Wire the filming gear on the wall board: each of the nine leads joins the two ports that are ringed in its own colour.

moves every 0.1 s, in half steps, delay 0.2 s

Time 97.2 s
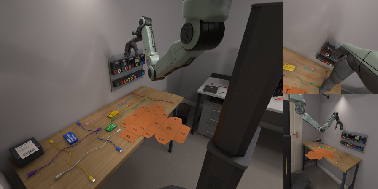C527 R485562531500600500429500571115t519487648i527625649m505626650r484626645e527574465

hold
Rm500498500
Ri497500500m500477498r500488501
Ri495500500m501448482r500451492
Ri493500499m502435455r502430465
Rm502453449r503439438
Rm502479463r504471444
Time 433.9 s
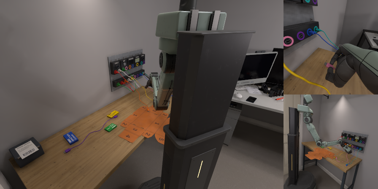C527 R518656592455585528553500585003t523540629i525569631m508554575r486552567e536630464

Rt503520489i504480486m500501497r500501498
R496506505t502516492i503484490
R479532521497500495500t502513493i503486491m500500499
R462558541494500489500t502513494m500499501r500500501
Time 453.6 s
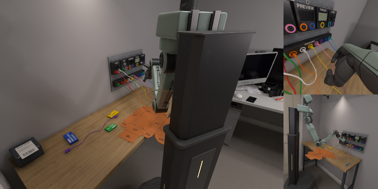C527 R509624555461592510522499598016t522532629i523581631m508553590r487548579e535634456

R451510404497468497500
R448512404497470497500
R445514407497472497500
R441514409497474497500
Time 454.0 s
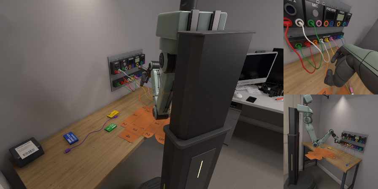C527 R499626534463593500499499600016t522532629i523581631m508553590r487548579e534639444

R437516414498478496500
R435518417500480497500
R433520415500480497500
R433520415500480497500
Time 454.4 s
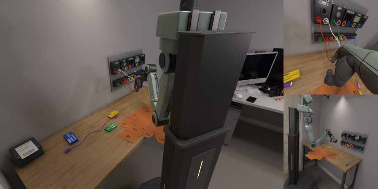C527 R487630514466594494481500598016t522532629i523581631m508553590r487548579e532642432

R433518418500480497500
R433518418500480497500
R433518418500482497500
R432520417500482497500
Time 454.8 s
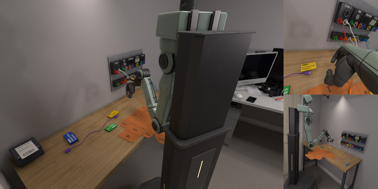C527 R472634495470595490467500594016t522532629i523581631m508553590r487548579e532644421

R433518418500482497500
R435518417500482497500
R433518418501480498500
R435520420501482498500
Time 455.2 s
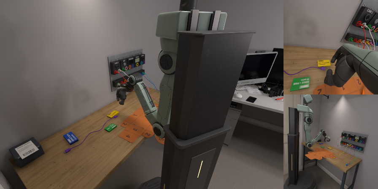C527 R457638476475596487455500589016t522532629i523581631m508553590r487548579e534644415

R433522421501484498500
R432524423501484498500
R432524425500486497500
R430526428501488498500
